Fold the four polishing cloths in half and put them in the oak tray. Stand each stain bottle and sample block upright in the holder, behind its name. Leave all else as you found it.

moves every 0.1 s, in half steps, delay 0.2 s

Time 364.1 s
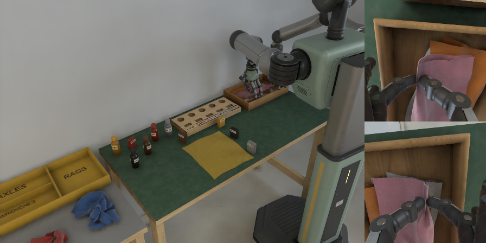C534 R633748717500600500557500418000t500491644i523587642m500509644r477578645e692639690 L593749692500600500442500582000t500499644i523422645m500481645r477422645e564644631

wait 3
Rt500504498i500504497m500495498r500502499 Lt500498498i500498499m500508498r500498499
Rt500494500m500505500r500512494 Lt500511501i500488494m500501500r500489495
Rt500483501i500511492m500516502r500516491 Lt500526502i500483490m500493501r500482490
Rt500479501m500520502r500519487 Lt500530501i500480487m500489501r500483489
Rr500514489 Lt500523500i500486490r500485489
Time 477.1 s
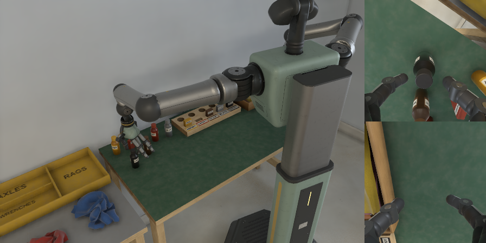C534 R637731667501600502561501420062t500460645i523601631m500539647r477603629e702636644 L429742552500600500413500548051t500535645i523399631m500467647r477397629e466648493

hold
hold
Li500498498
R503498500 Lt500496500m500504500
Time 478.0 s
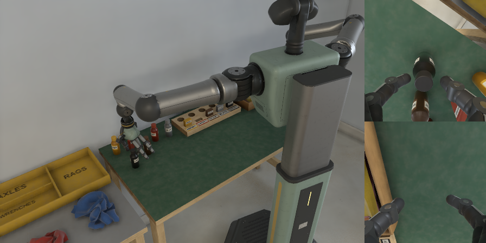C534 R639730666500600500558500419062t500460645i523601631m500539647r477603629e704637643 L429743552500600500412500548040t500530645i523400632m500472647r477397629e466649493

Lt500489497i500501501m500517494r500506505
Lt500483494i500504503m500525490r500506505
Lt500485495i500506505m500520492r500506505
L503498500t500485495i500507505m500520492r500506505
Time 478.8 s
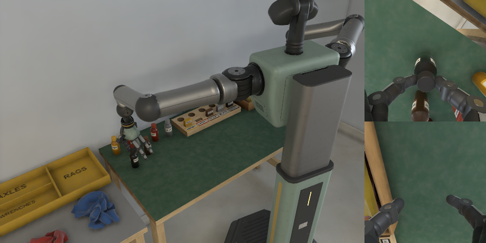C534 R639730666500600500558500419062t500460645i523601631m500539647r477603629e704637643 L429743552500600500412500548020t500521644i523408638m500483645r477406636e466649493

Li500504502r500503502
Li500504502r500503502
Li500504502
L503492497i500505502
L504486499
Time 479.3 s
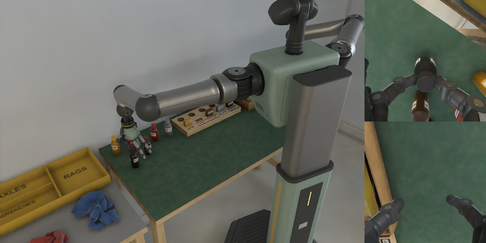C534 R639730666500600500558500419062t500460645i523601631m500539647r477603629e704637643 L429743552500600500412500548020t500520644i523415642m500483645r477412641e466649493

L508478500i500504502
L517474503500502500500
L530476507500504500500
L541480513500506500500
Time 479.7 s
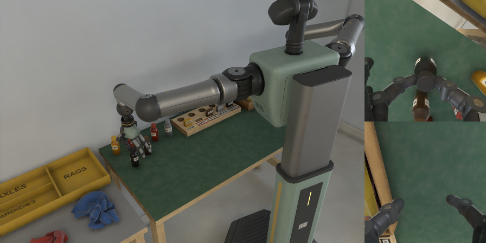C534 R639730666500600500558500419062t500460645i523601631m500539647r477603629e704637643 L430741552500600500412500548020t500520644i523420644m500483645r477414642e467648492

L558484519500508500500
L572490525500510500500
L580494530500510500500
L585496532501510499500
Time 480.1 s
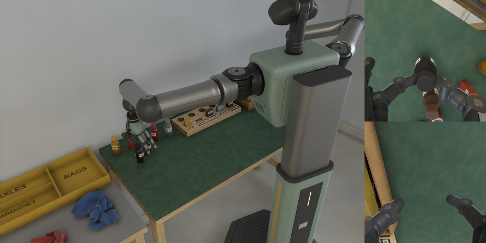C534 R639730666500600500558500419062t500460645i523601631m500539647r477603629e704637643 L438737555500600500414500552020t500520644i523421645m500483645r477414642e467648490

L585492535501512499500
L577488539500510500500
L563488542500508500500
L545488534501506499500
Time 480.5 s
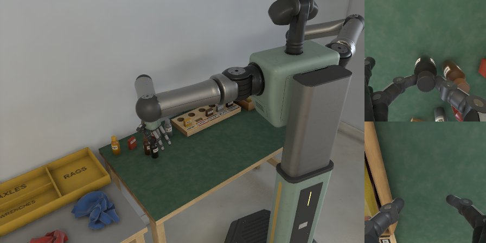C534 R639730666500600500558500419062t500460645i523601631m500539647r477603629e704637643 L456736562500600500419500558020t500520644i523421645m500483645r477414642e467648492

L534490529501506499500
L531490529
L538486536499504499500e485494545
L549480547499508499500
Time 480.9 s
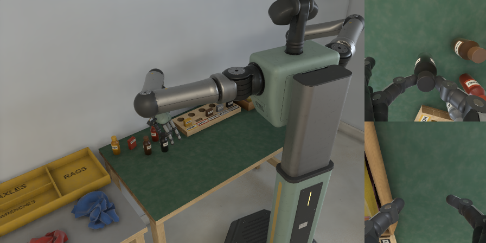C534 R639731666500600500558500419062t500460645i523601631m500539647r477603629e704637643 L467734570500600501422499562020t500520644i523421645m500483645r477414642e464648499

Re496500501 L559478557500508500500e485474573
L562478560500508500500e488470582
L563474564501508501500e492460589
L563476561500508500500e498452592
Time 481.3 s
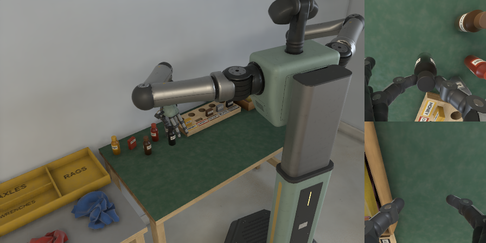C534 R639731666500600500558500419062t500460645i523601631m500539647r477603629e704636643 L477731580500600500425500566020t500520644i523421645m500483645r477414642e461645511

L552476564501508499500e506446589
L542476571501508499500e513448593
L530478574500508500500e516458588
L526476578500508500500
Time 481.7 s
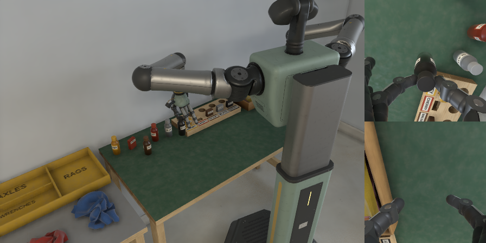C534 R639730666500600500558500419062t500460645i523601631m500539647r477603629e704637643 L490726594500600500429500571020t500520644i523421645m500483645r477414642e461635530

L526476581501508499500
L526478581501508499500e533462582
L523484578500508500500e539462582
L523488584501506501500e540476581
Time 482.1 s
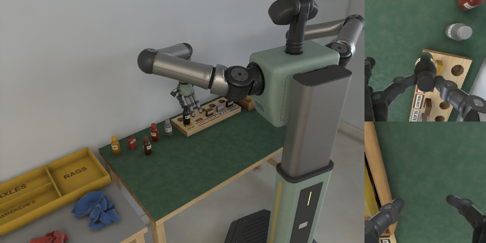C534 R639731666500600500558500419062t500460645i523601631m500539647r477603629e704637643 L496721612500600500433500575020t500520644i523421645m500483645r477414642e465627549

L525498582501504499500
L525500585501506499500
L525502582501506501500
L526502581501506501500
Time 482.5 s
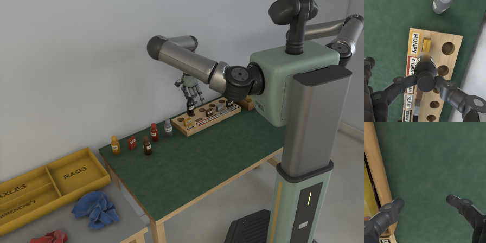C534 R639731666500600500558500419062t500460645i523601631m500539647r477603629e704637643 L501719630500600500437500578020t500520644i523421645m500483645r477414642e474622566

L532502578
L542506571503504500500
L550510560
L560512556
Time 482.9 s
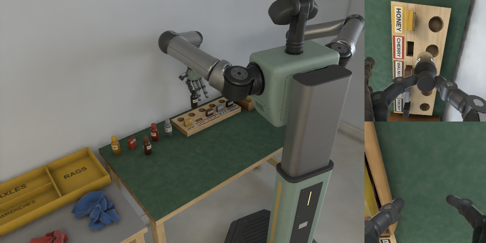C534 R639731666500600500558500419062t500460645i523601631m500539647r477603629e704637643 L508720649500600500440500580020t500520644i523421645m500483645r477414642e485623582

L567512552500502500500e570512560
L569512550
L567514549
L566514550
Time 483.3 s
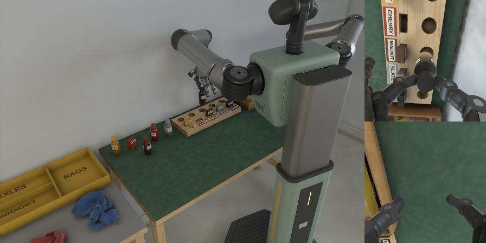C534 R639731666500600500558500419062t500460645i523601631m500539647r477603629e704636643 L521723662500600500442500581020t500520644i523421645m500483645r477414642e498626595

L565512549
L562512546
L556512540501502501500
L546512533
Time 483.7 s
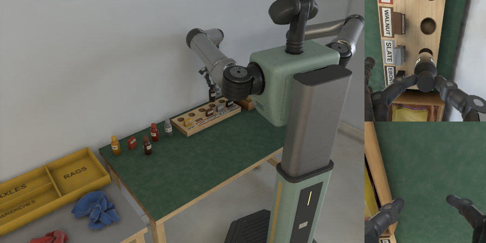C534 R639731666500600500558500419062t500460645i523601631m500539647r477603629e704636643 L535727673500600500442501581020t500520644i523421645m500483645r477414642e514631605

L538514524
L530514519
L520510512
L511506506
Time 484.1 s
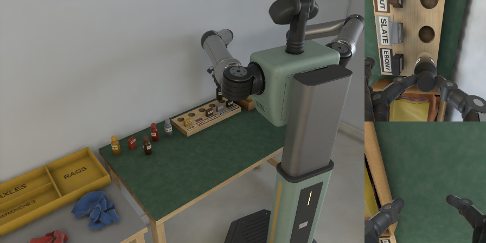C534 R639731666500600500558500419062t500460645i523601631m500539647r477603629e704636643 L547730681500600499443500582020t500520644i523421645m500483645r477414642e530636611

L504502501
hold
hold
hold
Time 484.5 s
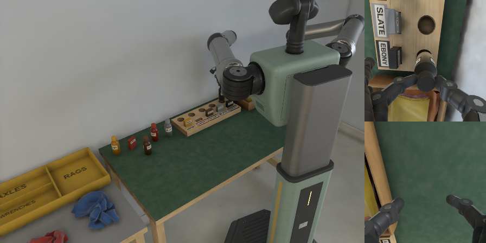C534 R639731666500600500558500419062t500460645i523601631m500539647r477603629e704636643 L550732684500600500443500582020t500520644i523421645m500483645r477414642e536639612

hold
hold
L497498491
L496498490
hold
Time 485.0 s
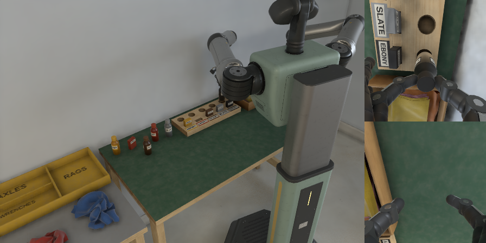C534 R639731666500600500558500419062t500460645i523601631m500539647r477603629e704636643 L550732684500600500443500582020t500520644i523421645m500483645r477414642e536639612

L497498494
hold
hold
hold
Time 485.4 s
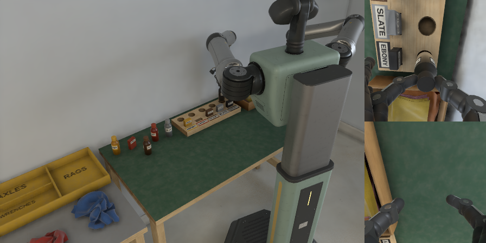C534 R639731666500600500558500419062t500460645i523601631m500539647r477603629e704636643 L549733684500600500443500582020t500520644i523421645m500483645r477414642e535639612

L500502494
L501506496
L501508496
L499506496
hold
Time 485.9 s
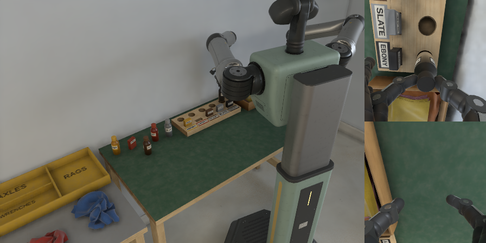C534 R639731666500600500558500419062t500460645i523601631m500539647r477603629e704636643 L550733684500600500443500582020t500520644i523421645m500483645r477414642e535640612

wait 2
L500498494
hold
L500500494
L500502494
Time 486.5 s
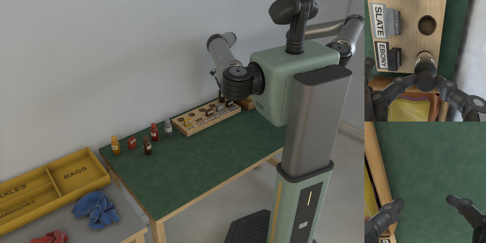C534 R639731666500600500558500419062t500460645i523601631m500539647r477603629e704636643 L550735684500600500443500582020t500520644i523421645m500483645r477414642e535641612

L500504494
L500508494
L497508494
L497508494
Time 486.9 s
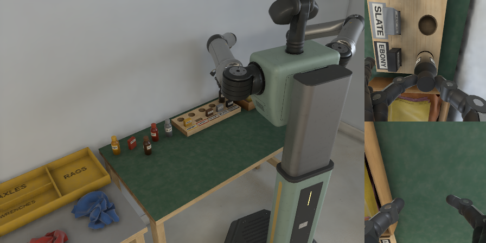C534 R639731666500600500558500419062t500460645i523601631m500539647r477603629e704636643 L550736684500600500443500582020t500520644i523421645m500483645r477414642e536641612

L499510496
L500510494
L500508494
L499506496
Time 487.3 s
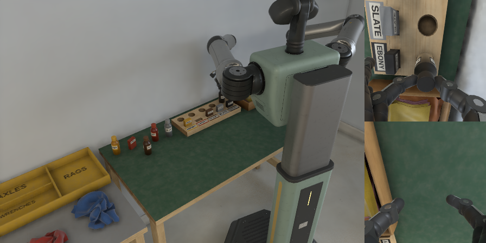C534 R639731666500600500558500419062t500460645i523601631m500539647r477603629e704636643 L550738683500600500443500582020t500520644i523421645m500483645r477414642e536643612

L499506496
L499506496
hold
L500500494
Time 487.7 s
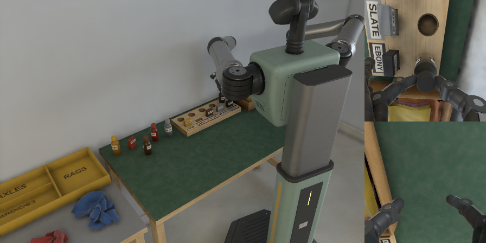C534 R639731666500600500558500419062t500460645i523601631m500539647r477603629e704636643 L550741684500600500443500582020t500520644i523421645m500483645r477414642e536644612

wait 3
Lt500492497m500514495
Lt500499500m500502500
Lt500501500m500499500
hold
L497500494t500501500
Lm500499500
Lt500504500m500496500
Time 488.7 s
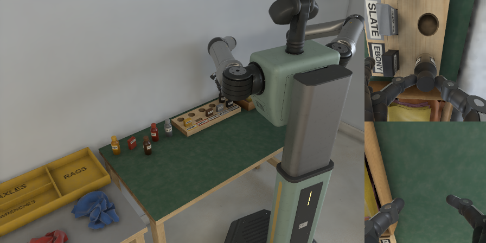C534 R639731666500600500558500419062t500460645i523601631m500539647r477603629e704636643 L550741684500600500443500582024t500522644i523421645m500481646r477414642e537645613

Lt500509500i500489494m500490500r500493495
Lt500512500i500486492m500487500r500491494
Li500483489m500489501r500491494
Li500487491r500491493
Li500490492
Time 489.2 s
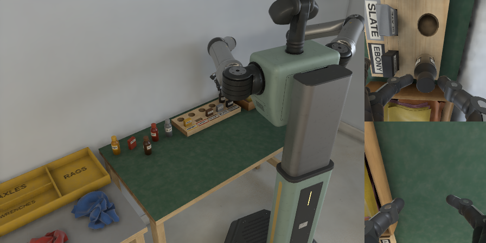C534 R639731666500600500558500419062t500460645i523601631m500539647r477603629e704636643 L550741683500600500443500582039t500529645i523414641m500473646r477409639e536645612

Li500493495
Lr500496497
L499494496r500496496
L500484494r500496496
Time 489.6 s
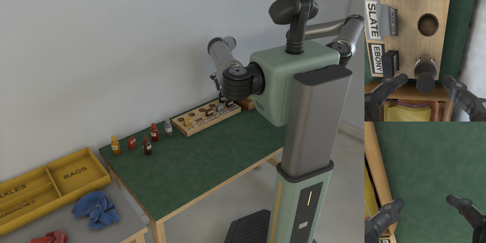C534 R639731666500600500558500419062t500460645i523601631m500539647r477603629e704636643 L550741683500600500443500582051t500535644i523400631m500466647r477402633e536645612

L499472493
L494460491
L485458484
L465466467500502500500
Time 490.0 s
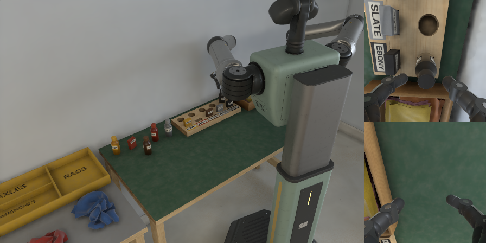C534 R639731666500600500558500419062t500460645i523601631m500539647r477603629e704636643 L550738683500600500443500582051t500535644i523398629m500466647r477398630e535643612

L447480449500504500500
L434492439501504499500
L429498433499504499500e408480461
L427500431499506499500e420478458
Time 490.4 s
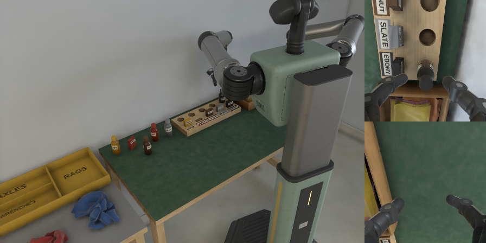C534 R639731666500600500558500419062t500460645i523601631m500539647r477603629e704636643 L543731677499600500444499583051t500535644i523398629m500466647r477398629e522635609

L430500431499506499500e425482455
L429500433500504500500e427490451
L427500431500504500500
L424500431499506499500
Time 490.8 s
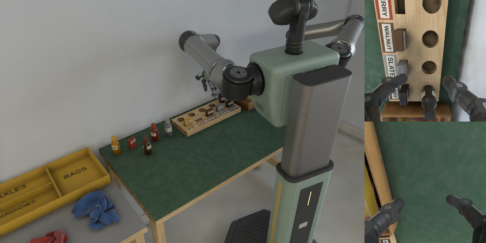C534 R639731666500600500558500419062t500460645i523601631m500539647r477603629e704637643 L527731664500600500447500585051t500535644i523398629m500466647r477398629e502630599

L426500433499506499500
L429500433500506500500
L429500433499506501500
L429500433497504500500
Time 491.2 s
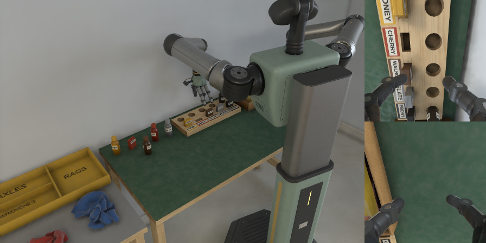C534 R639731666500600500558500419062t500460645i523601631m500539647r477603629e704637643 L511732649500600501451500587051t500535644i523398629m500466647r477398629e486628585

L427500431499504499500
L427500434500506500500e461494435
L426500433500506500500
L430500434500504500500e465516433
